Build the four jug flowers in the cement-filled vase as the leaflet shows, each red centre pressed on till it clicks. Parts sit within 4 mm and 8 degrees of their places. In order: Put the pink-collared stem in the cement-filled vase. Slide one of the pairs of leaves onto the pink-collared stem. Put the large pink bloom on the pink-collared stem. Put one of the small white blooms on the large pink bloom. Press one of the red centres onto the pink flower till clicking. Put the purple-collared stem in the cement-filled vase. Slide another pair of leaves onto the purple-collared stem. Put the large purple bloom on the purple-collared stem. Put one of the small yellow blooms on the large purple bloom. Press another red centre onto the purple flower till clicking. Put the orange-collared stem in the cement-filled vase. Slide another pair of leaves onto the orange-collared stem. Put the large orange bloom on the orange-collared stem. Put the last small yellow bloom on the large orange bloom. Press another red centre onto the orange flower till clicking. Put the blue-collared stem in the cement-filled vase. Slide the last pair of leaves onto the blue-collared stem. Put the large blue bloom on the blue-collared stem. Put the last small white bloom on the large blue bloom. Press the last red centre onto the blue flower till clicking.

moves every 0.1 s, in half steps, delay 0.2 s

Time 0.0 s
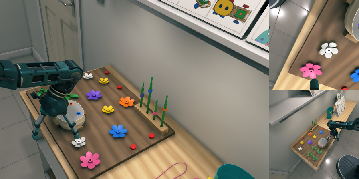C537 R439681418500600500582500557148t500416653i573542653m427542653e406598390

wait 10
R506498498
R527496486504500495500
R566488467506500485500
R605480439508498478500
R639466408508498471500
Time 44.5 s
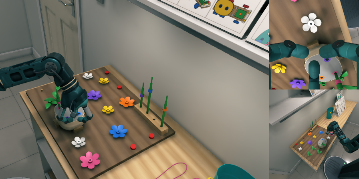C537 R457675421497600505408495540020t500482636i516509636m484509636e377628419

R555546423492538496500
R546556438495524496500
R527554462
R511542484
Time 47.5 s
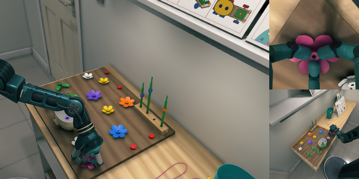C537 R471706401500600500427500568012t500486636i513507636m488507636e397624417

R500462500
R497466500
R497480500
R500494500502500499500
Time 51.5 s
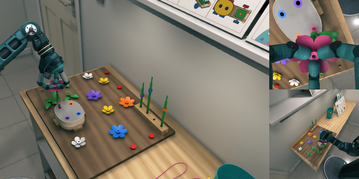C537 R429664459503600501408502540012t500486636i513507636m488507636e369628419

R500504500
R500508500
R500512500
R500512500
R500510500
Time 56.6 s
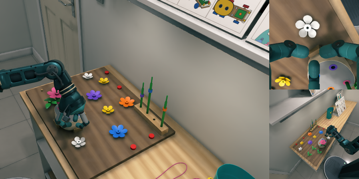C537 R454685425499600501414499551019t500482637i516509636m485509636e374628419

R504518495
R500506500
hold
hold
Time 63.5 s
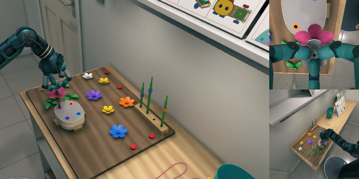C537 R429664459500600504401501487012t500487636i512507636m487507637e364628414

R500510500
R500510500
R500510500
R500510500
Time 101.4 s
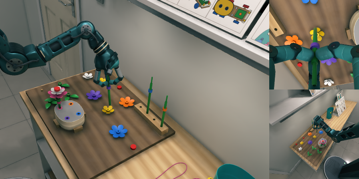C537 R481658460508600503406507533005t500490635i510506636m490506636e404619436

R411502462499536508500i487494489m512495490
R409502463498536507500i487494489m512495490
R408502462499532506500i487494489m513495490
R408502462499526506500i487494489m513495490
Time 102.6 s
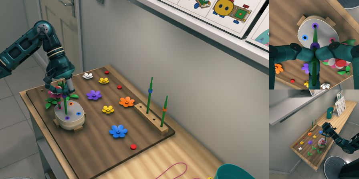C537 R442658444502600501427501569005t500490635i510506636m490506636e377628423

R498518501i487494489m513495490
R498522501497500500500i487494489m513495490
R500520500i487494489m513495490
R500512500i487494489m513495490
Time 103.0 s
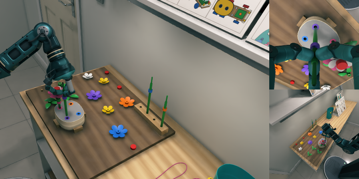C537 R441661444502600500427502569005t500490635i510506636m490506636e376628423

Rt500504498i487494489m513495490
Ri487494489m513495490
R500500500i486494489m513495490
Ri486494489m513495490
R501504502i486494488m513495490
R502508503i486494488m513495489
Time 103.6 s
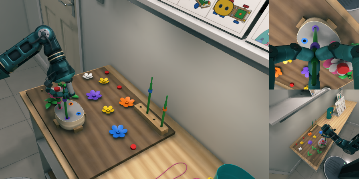C537 R441663444502600499427502569005t500490635i510506636m490506636e375628423

R501510502i486494488m513495489
R500510500i486494488m513495489
R500510500i486494488m513495489
R500512500i486494488m513495489
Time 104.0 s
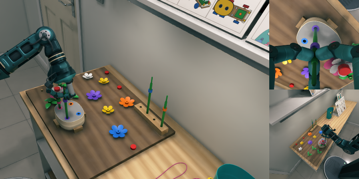C537 R442664444502600499428502569005t500490635i510506636m490506635e375628423

R500512500i486494488m513495489
R500510500i486494488m513495490
R500510500i486494488m513495489
R500512500i486494488m513495489
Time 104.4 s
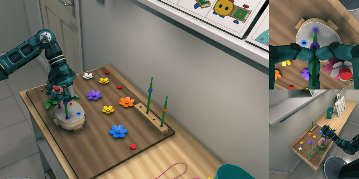C537 R442667444502600499427502569005t500490635i510506636m490506635e375628422

R500512500i486494488m513495489
R500510500i486494488m513495489
R500510500i486494488m513495489
R500512500i486494488m513495489
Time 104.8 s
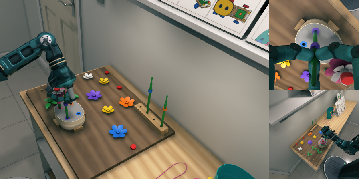C537 R442669444502600499427502569005t500490635i510506636m490506635e374628422

R500512500i486494488m513495489
R500510500i486494488m513495490
R500506500i486494488m513495490
Rt500504499i486494488m513496490
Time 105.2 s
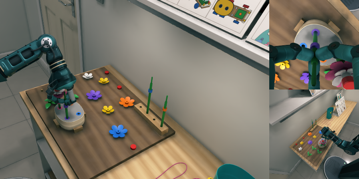C537 R442672444502600499427502569005t500490635i510506636m490506635e374628422

Ri486494488m513496490
Ri486494488m513496490
Ri488495490m512496491
Rt500502499i495498496m505498497
Rt500499500i500500501m500500501
Ri501501500m499501500
R500502500t500498500i502501500m498501500
Rt500498499i502501499m498501499
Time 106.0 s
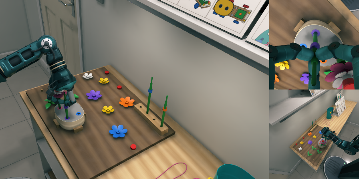C537 R442672444502600499427502569007t500489636i511506636m490506636e373628421

Rt500495500i504502500m496502500
Rt500495500i504502500m496502500
Rt500496501m497502501
Ri501501501
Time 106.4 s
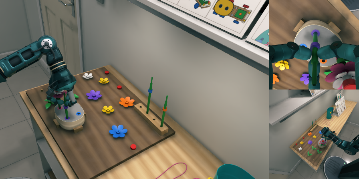C537 R442673444502600499427502569014t500485636i514508636m487508636e373628421

R500498500
R500486500t500499500
R500468500
R500450500
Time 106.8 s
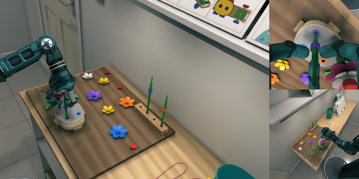C537 R442672444502600499427502569019t500482636i516509637m485509636e373628421

R500438500
R500444500
R501458502
R500478500500502500500
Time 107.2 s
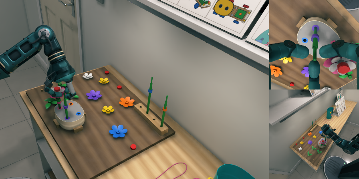C537 R442661444503600499428502569020t500482636i516509637m485509636e375628423

R500492500
R500500500500500500500
hold
R500498500
R495488506502502493500
R486476515506504485500
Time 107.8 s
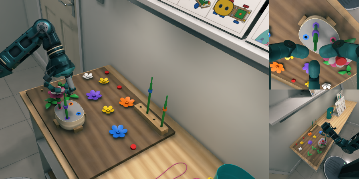C537 R442657444503600499428502569020t500482636i516509637m485509636e377628424

R474478525517518472500
R467490533528534461500
R466500531539546455500
R472506526547550459500
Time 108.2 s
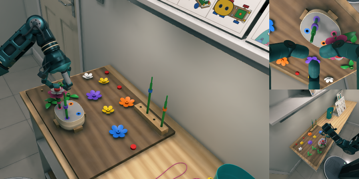C537 R440654447511599503430505571020t500482636i516509637m485509636e373628422

R480508520554550469500
R483508518558550477500
R483510520560552493500
R481510524560554510500
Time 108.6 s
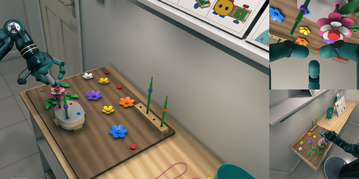C537 R434654454547585524463494593020t500482636i516509637m485509636e361628409

R481508524560554520500
R481506524560554527500
R481508524558554534500
R481508524556552538500
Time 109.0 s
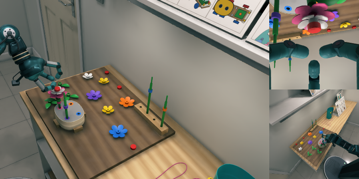C537 R431655458558573536497458591020t500482636i516509637m485509636e358627405

R481508524553550540500
R481506524551550541500
R479508526549552545500
R479508526546552548500
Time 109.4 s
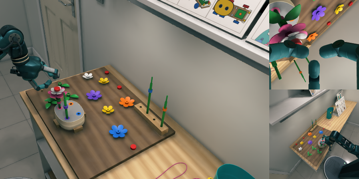C537 R426657464556570544547429553020t500482636i516509637m485509636e356627407

R482510526542552549500
R484512525537552552500
R484514525533554553500
R484514522528556554500
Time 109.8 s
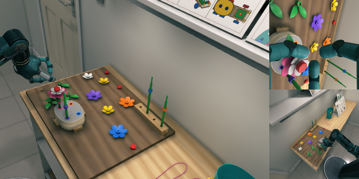C537 R422659469551572547578439510020t500482636i516509637m485509636e354627409

R484518522521558554500
R486520521515560554500
R487522520510562553500
R488522517503564550500
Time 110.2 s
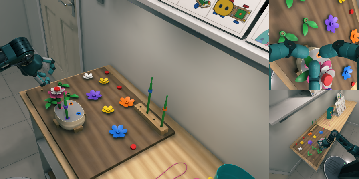C537 R418662475538581544589481457020t500482636i516509637m485509636e355627411

R489524516499564548500
R491528514497566545500
R490538517490568540500
R489548518483566538500
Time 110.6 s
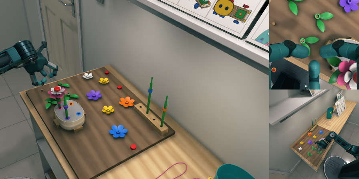C537 R415668478524592532560512421020t500482636i516509637m485509636e357627411

R490566517475546534500
R494584515470522527500
R494576509478508517500
R498554504489502506500
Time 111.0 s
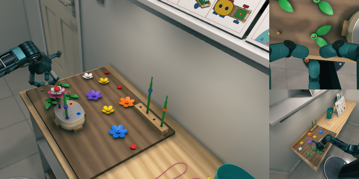C537 R412679482507599513515511402020t500482636i516509637m485509636e363628413

R499528498
hold
R499500498500500500500
hold
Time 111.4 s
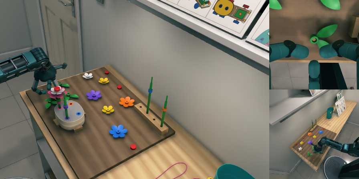C537 R411691483499600501511501401020t500482636i516509637m485509636e368628417

R501502502
R500516500501500502500
R498536501
R498550501
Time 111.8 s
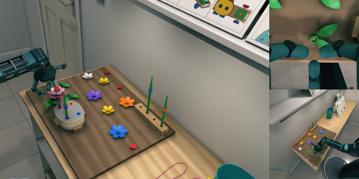C537 R411691483499600501512501401020t500482636i516509637m485509636e368628417

R498554501
R500546500501500502500
R500534500
R500518500
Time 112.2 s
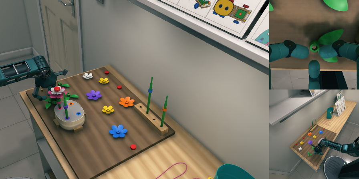C537 R411701483499600502512502401020t500482636i516509637m485509636e369629419

hold
hold
R499506498i502501502
Rt500502500i500500501m502499500
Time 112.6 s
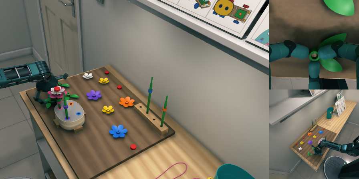C537 R411705483498600502511502401018t500482636i514508635m485509636e370628419

Rt500505500i497499501m504498500
Rm504498500
Rt500504500m501500500
Rt500501498i499499499m504498497
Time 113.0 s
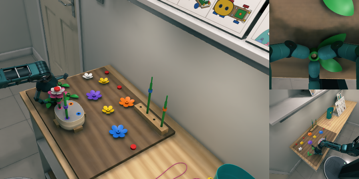C537 R411705483499600502512502401015t500484636i513508635m486508637e370628419

Rt500504496i495497496m507496494
R497504500t500507495i491495494m511494492
R497490500t500506496
R497474500i492495495
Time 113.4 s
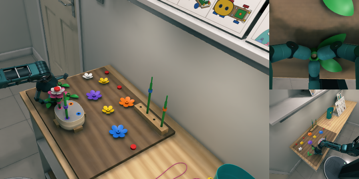C537 R411705483499600502512502401013t500485636i513507634m487508636e370628419

R497464500
R497464500
R500478500
R500492500
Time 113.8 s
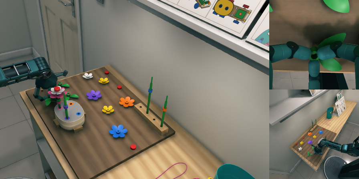C537 R411700483498600502511503401013t500486636i513507635m487507636e369629418

hold
hold
R500480500
R500454500
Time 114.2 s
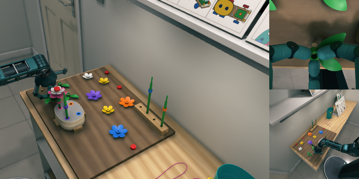C537 R411698483498600502511502401013t500486636i513507635m487507636e368629418

R503424498
R505406494
R510396487497504500500
R516396481497508500500
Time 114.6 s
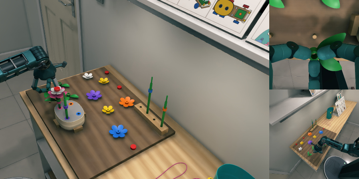C537 R411686483498600503511503401013t500486636i513507635m487507636e368628417

R522404473496520498500
R526418465492530496500
R535436453491534494500
R543452445492534496500
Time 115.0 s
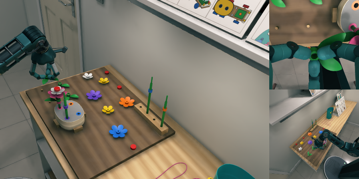C537 R415665478500600501501501400013t500486636i513507635m487507636e368629418

R549466438492534496500
R552474436492534493500
R553478435492534493500
R552480433494534492500i491495493m510495493
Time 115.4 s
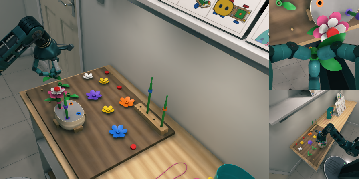C537 R424655465503600495476496403013t500486636i513507635m487507636e370628419

R552480433494530492500
R551480434494526492500
R542482446495516494500
R529488463496508498500
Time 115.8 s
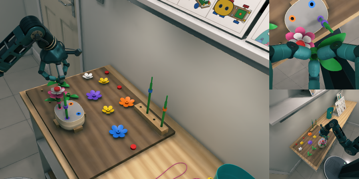C537 R436650451506599491453495412013t500486636i513507635m487507636e372628420

R516494481
hold
Rm510496493
hold
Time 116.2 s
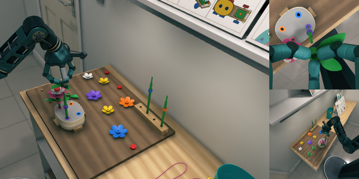C537 R441648444507599489448494415013t500486636i513507635m487507636e376628420

R500504500
R500516500m510496493
R500530500502502499500m510496493
R498538501m510496493
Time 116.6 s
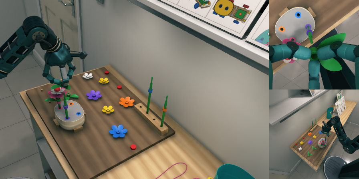C537 R441649444507599488448494415013t500486636i513507635m487507636e376628420

R497540500m510496493
R500538500500500500500m510496493
R500538500m510496493
R500534500m510496493
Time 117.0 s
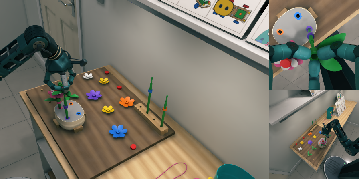C537 R441657444507599489447494415013t500486636i513507635m487507636e371628419

R500528500m510496493
R500516500m510496493
Rm510496493
Rm510496493
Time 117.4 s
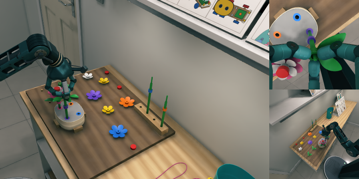C537 R441663444507599489447494415013t500486636i513507635m487507636e368629418

R500500500m510496493
Rm510496493
R500504500501500502500m510496493
R500510500m510496493
R502512499m510496493
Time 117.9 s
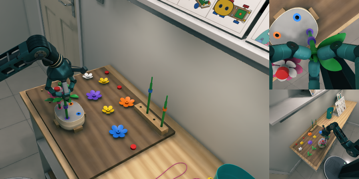C537 R441664444507599489447494415013t500486636i513507635m487507636e368629418

R500512500m510496494
R500510500m510496494
R500510500m510496494
R500512500m510496494
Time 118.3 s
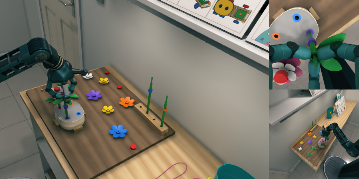C537 R441667444507599489447494415013t500486636i513507635m487507636e368628418

R500512500m510496493
R500512500m510497493
R498512501m510497494
R498512501m510497494
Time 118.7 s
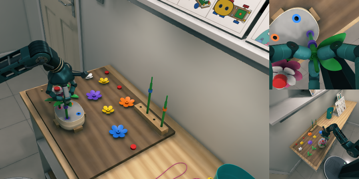C537 R441669444507599489447494415013t500486636i513507635m487507636e367628418

R500510500m510497494
R500510500m510497494
R500512500m510497493
R500512500m510497493
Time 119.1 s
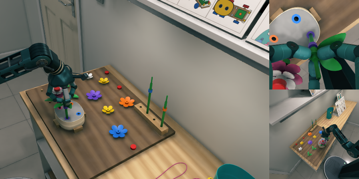C537 R441671444507599489447494415013t500486636i513507635m487507636e366628418

R500510500i490495493m510497494
R500506500m510497494
Rt500505497m510497494
Rm510497494
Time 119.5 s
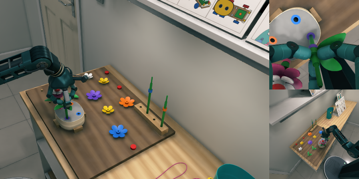C537 R441674444507599489447494415013t500486636i513507635m487507636e366628418

Rm510497494
Rt500504497i493496494m508498495
Rt500501499i497499498m503499498
Rt500499500i501500500m499500500
Rt500499500m499501500
Rt500498500i502501500m498501500
Rt500498500
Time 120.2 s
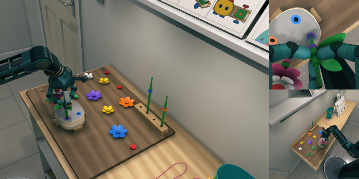C537 R441674444507599489447494415013t500485636i513507634m487507636e366628417

R500498500
R500478500i501501501m499501500
R502456499
R502436499i501500501
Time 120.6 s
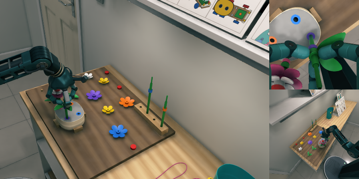C537 R441674444507599489447494415017t500483636i514508634m485508636e366628417

R500428500i501500501
R500436500
R501452502t500499501
R500476500
